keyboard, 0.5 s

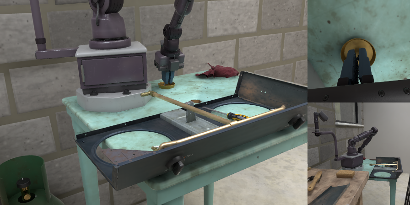R 38 275 1080, -12 95 28, 93 0 37, 6. Camera 307, -1 32 95, 100 4 0

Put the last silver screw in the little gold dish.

> f8 w1 k1 l1 z7
